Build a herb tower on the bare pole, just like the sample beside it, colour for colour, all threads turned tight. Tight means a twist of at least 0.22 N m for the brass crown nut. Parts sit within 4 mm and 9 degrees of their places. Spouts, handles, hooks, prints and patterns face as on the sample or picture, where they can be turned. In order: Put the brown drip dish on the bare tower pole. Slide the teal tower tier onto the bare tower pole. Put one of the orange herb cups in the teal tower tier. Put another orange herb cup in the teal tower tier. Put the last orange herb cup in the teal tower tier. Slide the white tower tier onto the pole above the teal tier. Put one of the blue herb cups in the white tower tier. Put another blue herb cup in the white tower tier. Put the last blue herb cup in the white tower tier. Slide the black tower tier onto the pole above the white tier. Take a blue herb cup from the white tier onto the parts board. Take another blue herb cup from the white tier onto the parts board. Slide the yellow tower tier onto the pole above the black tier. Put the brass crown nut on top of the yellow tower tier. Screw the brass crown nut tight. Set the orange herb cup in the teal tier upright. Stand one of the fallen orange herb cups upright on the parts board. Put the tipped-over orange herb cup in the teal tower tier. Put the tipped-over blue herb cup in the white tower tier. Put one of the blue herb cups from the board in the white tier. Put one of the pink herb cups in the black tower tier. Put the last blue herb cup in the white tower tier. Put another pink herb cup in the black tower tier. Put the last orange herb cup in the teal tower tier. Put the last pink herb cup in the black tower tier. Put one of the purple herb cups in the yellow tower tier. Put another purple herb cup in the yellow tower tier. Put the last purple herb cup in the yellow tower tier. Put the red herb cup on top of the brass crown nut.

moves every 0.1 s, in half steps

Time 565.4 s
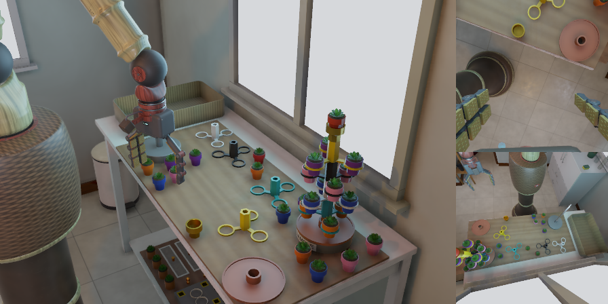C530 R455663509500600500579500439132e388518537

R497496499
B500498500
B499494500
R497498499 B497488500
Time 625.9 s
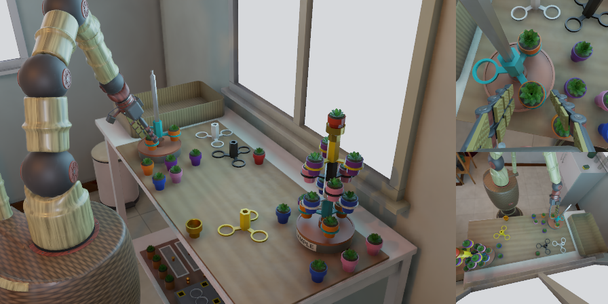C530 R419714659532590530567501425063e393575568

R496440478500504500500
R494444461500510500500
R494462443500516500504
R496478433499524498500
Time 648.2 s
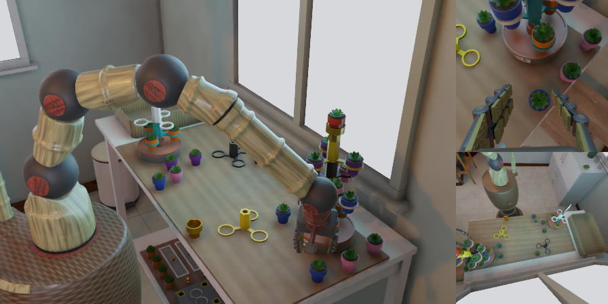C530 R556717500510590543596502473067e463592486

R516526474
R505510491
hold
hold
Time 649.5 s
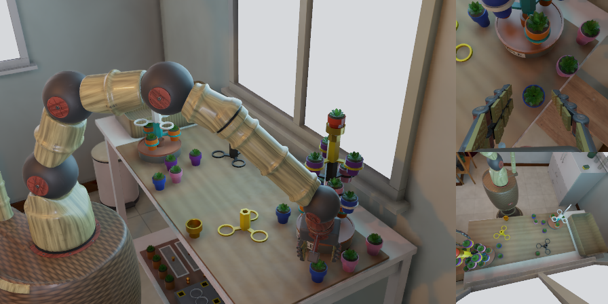C530 R557720499511590543596501473067e466595484

R500518500
R498538501
R501548502500500500493
R498544501
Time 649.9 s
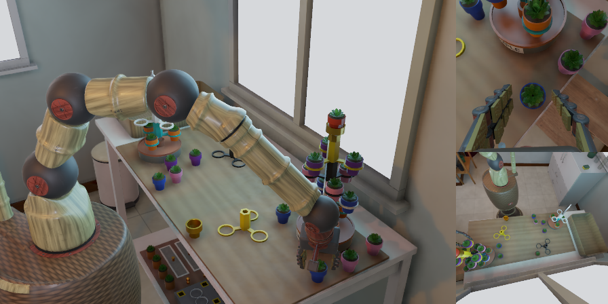C530 R557728499511590542596500473067e469599484

R498528501499500498500
R496510500
R496500500
hold
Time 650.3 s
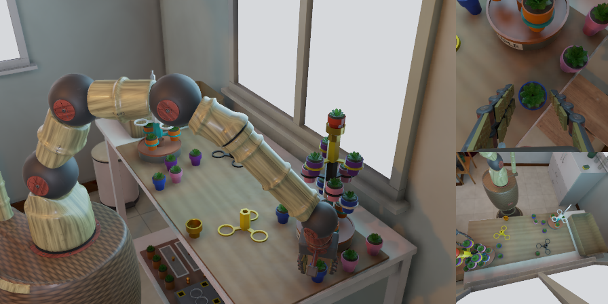C530 R557731499512590542596500473060e470602484

R499496498500500500484
hold
hold
hold
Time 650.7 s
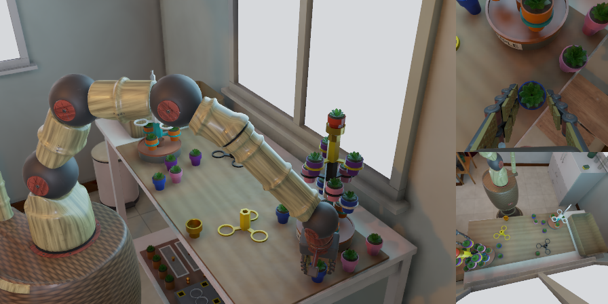C530 R557731499512590542596500473047e470602484

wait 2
R495484504499500498497
R492470511
R479452530500498500500
R462442550501496502500
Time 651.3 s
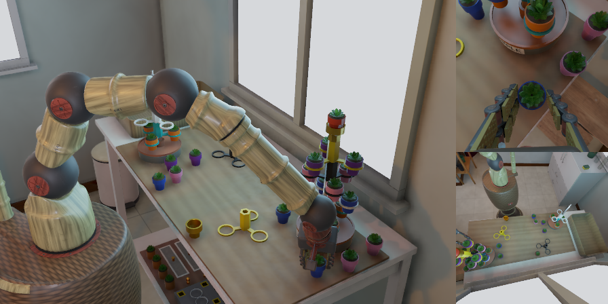C530 R556727501512590542596499473047e467598485

R449434572500494500500
R435436585500492500500
R426442594500490500500
R423448598501490502500
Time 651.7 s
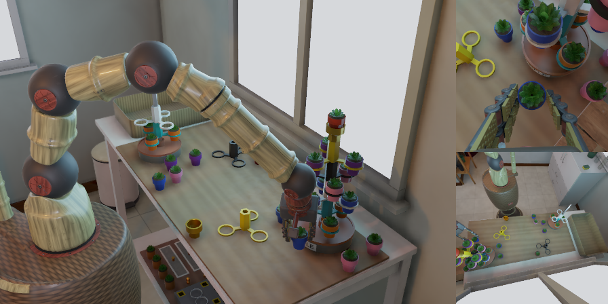C530 R544715518511590542597499478046e456586494

R424452600503492501500
R422456599503492501500
R420460600501492502500
R421462601501492502500
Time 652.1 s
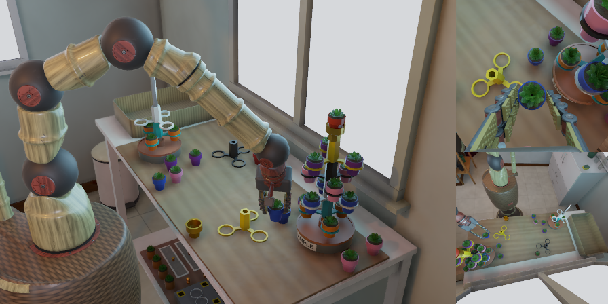C530 R528706538509590543599499483046e443576503

R421466601501492502500
R421468601501492502500
R419472602501492502500
R417474603503492501500
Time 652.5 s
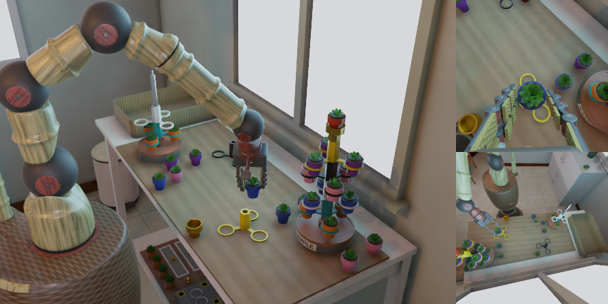C530 R512701559506590542599499488046e431570510

R419474602503492501500
R419476602503492501500
R419478602501494502500
R417480603501494502500
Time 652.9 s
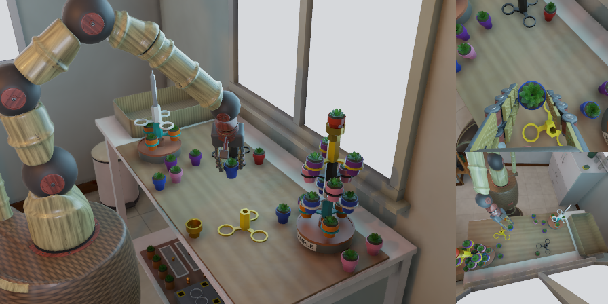C530 R496697580504590543600499492046e422567515

R420478604503494501500
R420478604503492501500
R422478605503492501500
R422480605501492502500
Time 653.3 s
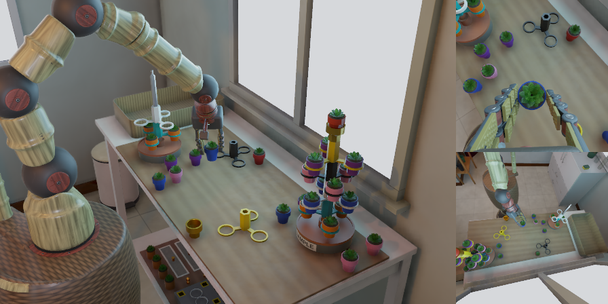C530 R480693601502590543600499497046e415564520

R422480605501492502500
R423480607503492501500
R423480607503492501500
R425480606503492501500
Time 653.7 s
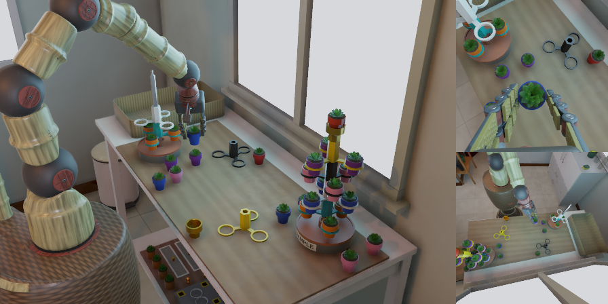C530 R464690622500590543600499502046e412564527

R425482606501492502500
R426484608501492502500
R427488610503492501500
R428494607503492501500
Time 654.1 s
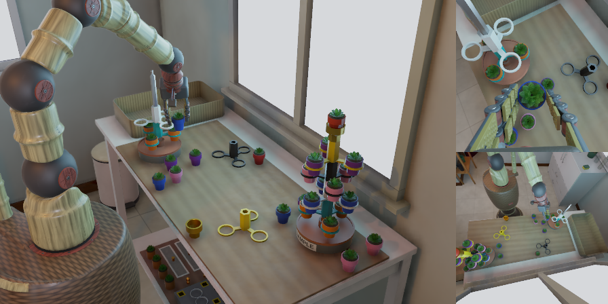C530 R450687641498590543600500506046e410565538

R435502594
R445510578503496501500
R462512554
R478508533
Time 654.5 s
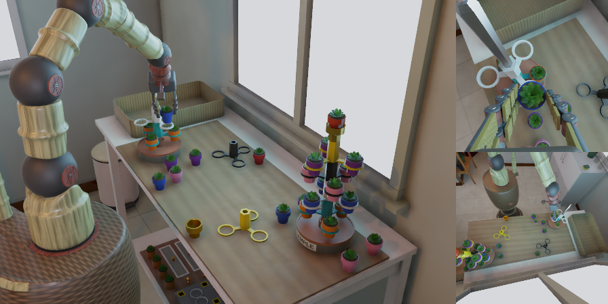C530 R437689661496590543600500510046e408569549

R491502513
hold
hold
hold
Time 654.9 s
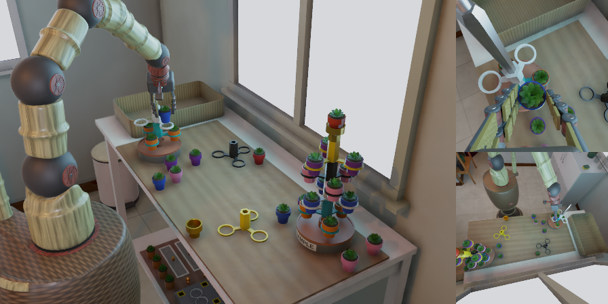C530 R435690663496590544600500510046e408569550

hold
hold
R503498496
R505496496
hold
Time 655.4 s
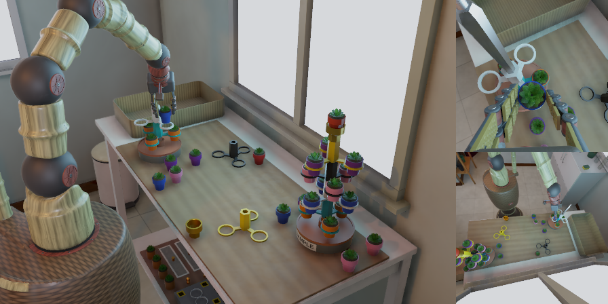C530 R436690663496590544600500510046e408570550

hold
hold
R500512496
R499526494
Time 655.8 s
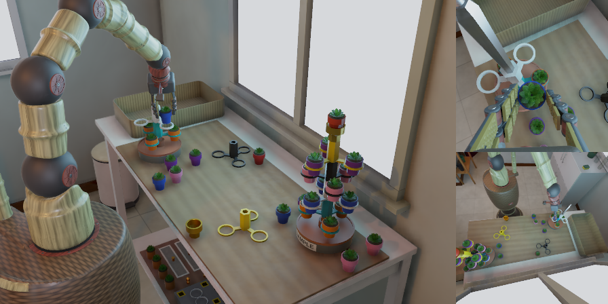C530 R436692662496590544600500510046e409570551

R498540492
R497538495
R496530493
R497518495500500500516
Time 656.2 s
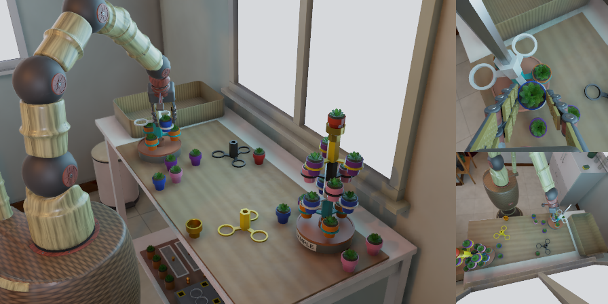C530 R435700662496590544600500510046e410573553

R500506496
hold
hold
hold
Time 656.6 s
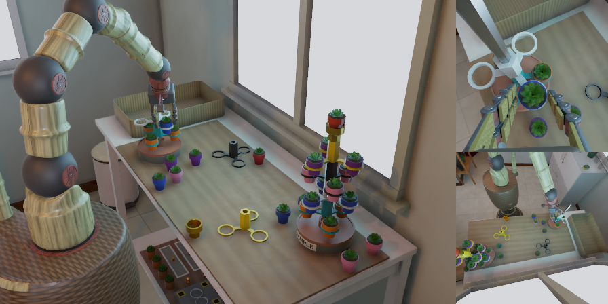C530 R435701662496590543600500510057e410574554

hold
hold
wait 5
R498494496
hold
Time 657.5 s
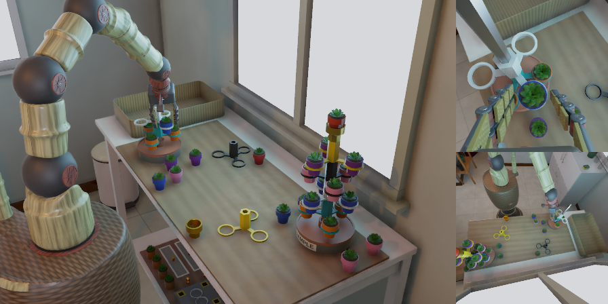C530 R435701662496590543600500510063e410574554

hold
hold
R505486491
R510472484500504500500
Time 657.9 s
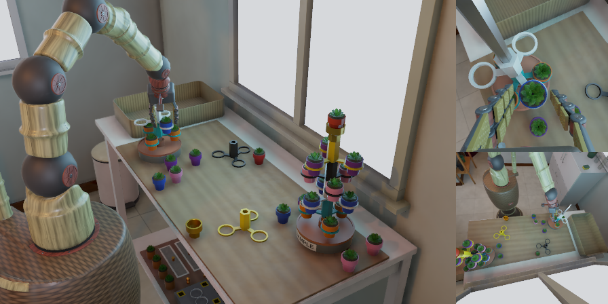C530 R436699661496590543600500510063e410573553

R532458464498510501500
R552456443498518501500
R577462424496526500500
R588476412494532501505
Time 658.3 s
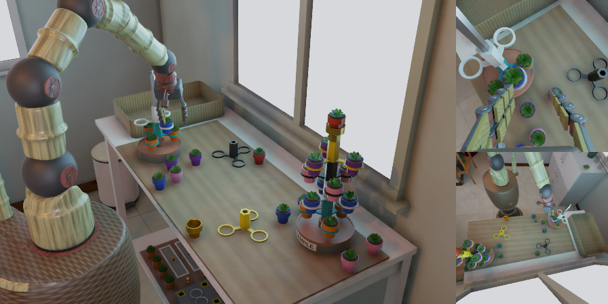C530 R447692649501591542600501495063e410568545

R597486408494534501500
R599494407494536501500
R599498407493536499500
R598504405491536500500
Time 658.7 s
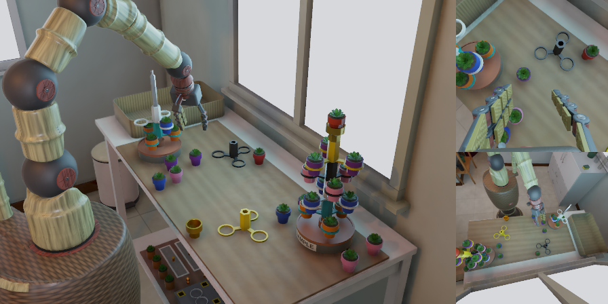C530 R467691631510592537596501471068e413564537

R598510405492536502500
R600514404494536501500
R598518405494536501500
R597520403494536501500
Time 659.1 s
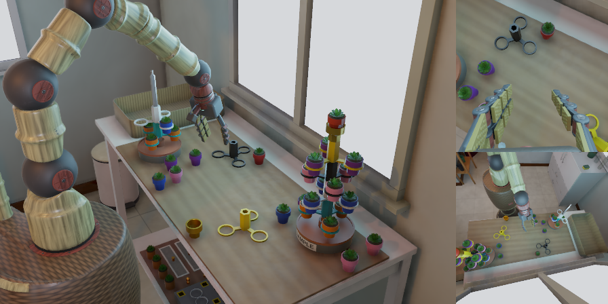C530 R487694613517594530586501449068e419564532

R596522406492534502500
R596526406493534504500
R595530409495536503500
R595536407495536503500
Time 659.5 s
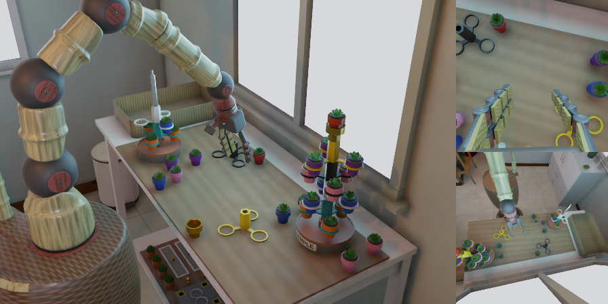C530 R507700595520595522571501430068e428566530

R594538409494534501500
R591544408495534503500
R592548410496532502500
R588552412496530502500
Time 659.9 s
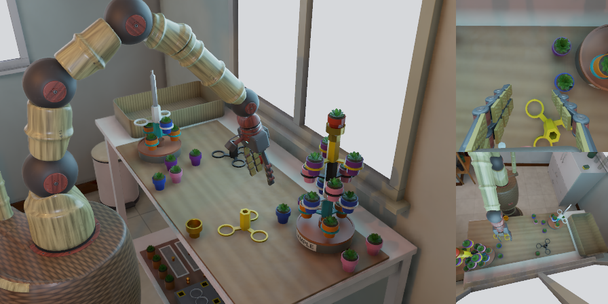C530 R526710577521597515553501415068e441572528

R580552423496526502500
R566548434496520502500
R544536454497512499500
R526524472499506498500
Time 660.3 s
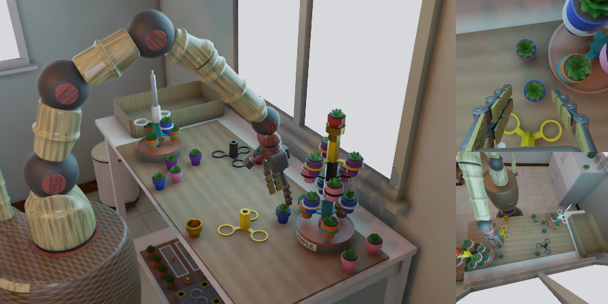C530 R538719565521597511543501410068e452580526

R510510488
hold
hold
hold
R497498499
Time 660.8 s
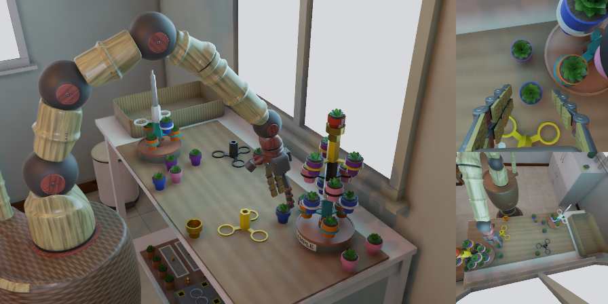C530 R539720564522597511542501409068e454581526

hold
R494498501
R495498503
hold
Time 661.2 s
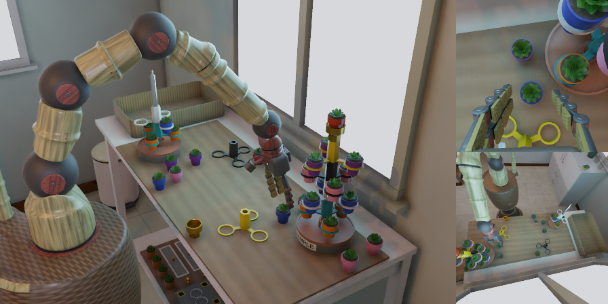C530 R539720564522597511542501409068e454581526

hold
R497496499
R497498499
R497506499
R497518499
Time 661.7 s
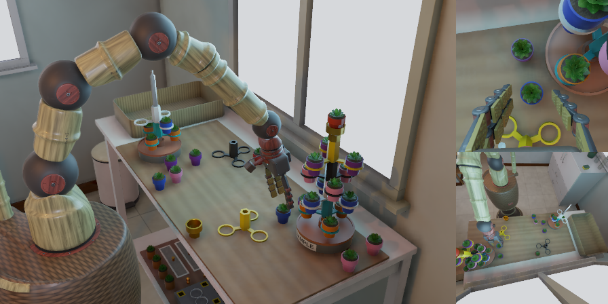C530 R539721565522597511542501409067e454581527

R496536500
R497546499497502499492
R496542500
R496528502
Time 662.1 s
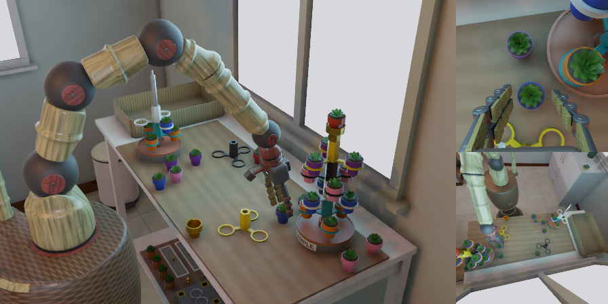C530 R539730565522597509541499409068e458586529

R496510500
R497500499
hold
R497496499500500500485
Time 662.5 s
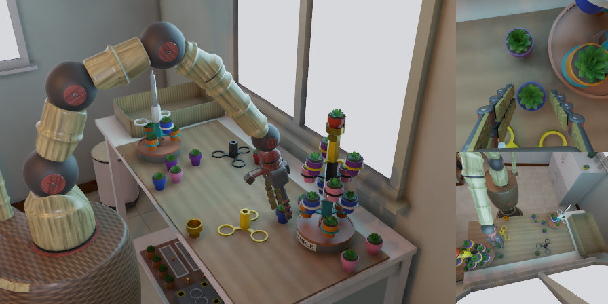C530 R539731565522597509542499409060e458587529

hold
hold
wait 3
R497498499500500500497
R496496500
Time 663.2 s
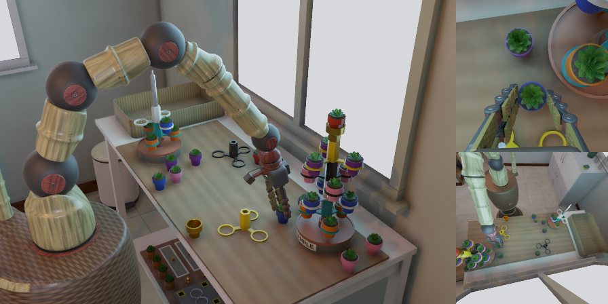C530 R539731565522597509542499409047e458587529

R492486502
R485472505
R465454515
R443442528
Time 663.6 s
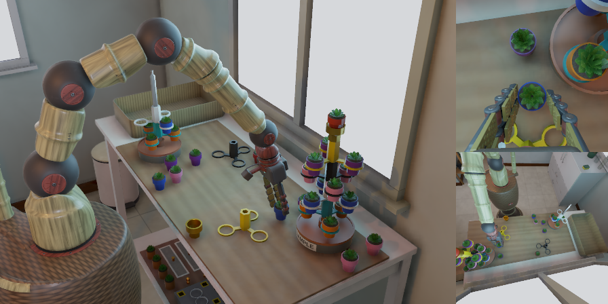C530 R536727566522597509541499409046e455584529

R419438544499500503500
R403440557
R398448564497500504500
R394452565
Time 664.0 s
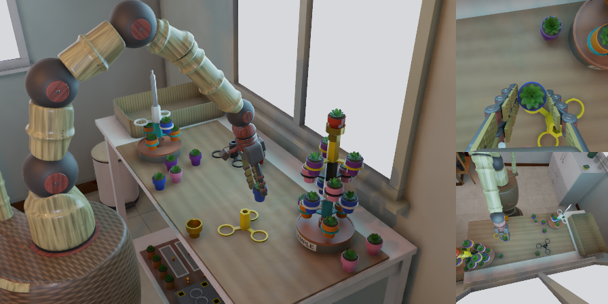C530 R517716576521597509541499409046e441574531

R395454567500500504500
R392456566500502504500
R393456568
R393458568499500503500
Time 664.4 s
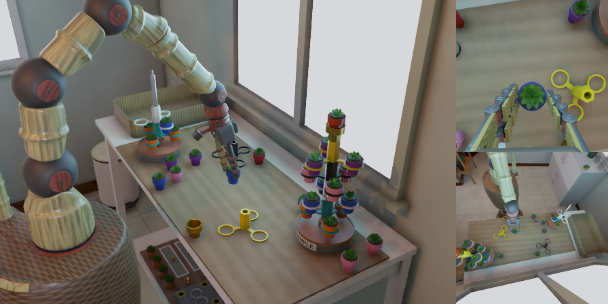C530 R496707590520598507540499409046e427567533

R394458570500500504500
R391460569
R394462570
R393462568
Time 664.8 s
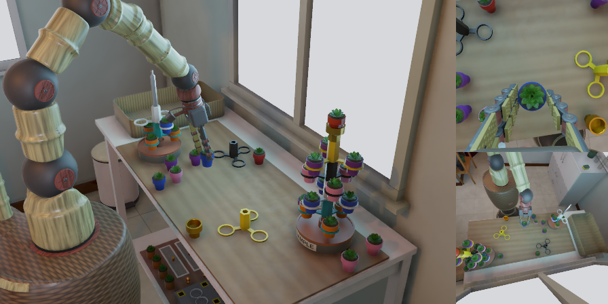C530 R474700604519598507540499408046e415563535

R394462570499500503500
R395462572
R396464574
R398466574
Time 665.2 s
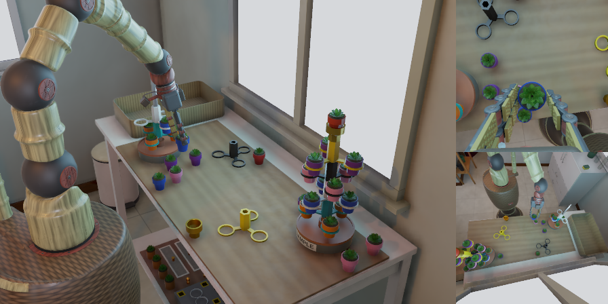C530 R453693618519598506540498408046e406562538

R401466580503500501500
R406466584
R409466592502500499500
R415468595
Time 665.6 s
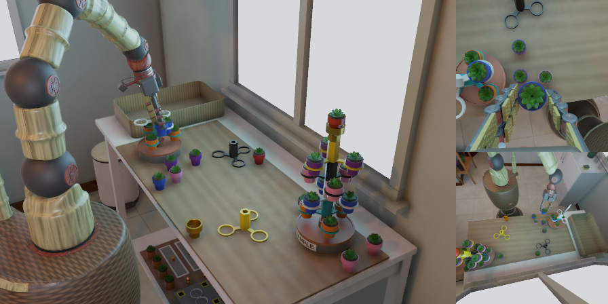C530 R433687635520598506540498408046e400563544

R423470602502500499500
R430476606504500498500
R436484610504500498500
R440496605504500498500
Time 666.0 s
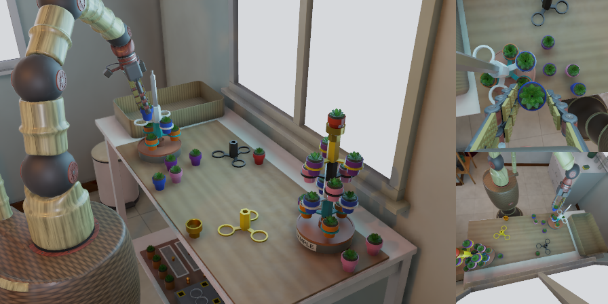C530 R418682657521597507540498408046e395568558

R450518589504500498500
R461534566504500498500
R477538534
R491528513
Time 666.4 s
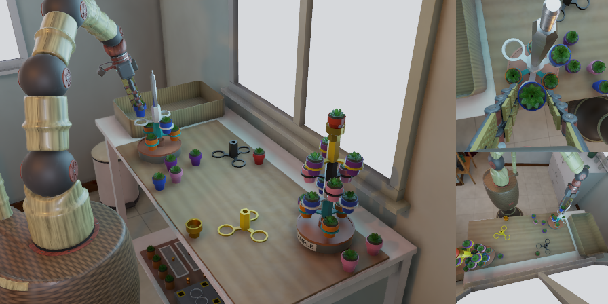C530 R409688672523597507539498408046e391577570

R498514501
hold
hold
hold
